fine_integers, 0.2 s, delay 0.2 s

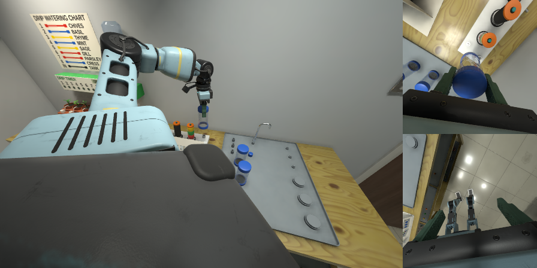R 325 -168 348, 0 0 -100, 0 -100 0, 110. L 376 642 251, 1 -1 -100, 28 96 0, 57. Base. Head 66 39. Camera 115 78 608, 32 71 -63, 91 -41 0
32520,-16783,34806,-31388,11,-55,11000,37622,64157,25086,4405,30979,-90,5666,0,0,0,11510,6860

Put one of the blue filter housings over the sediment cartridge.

32513,-16794,34816,-31397,11,-65,11000,30362,70421,27861,910,31391,-40,4869,-3,3,0,11507,6860
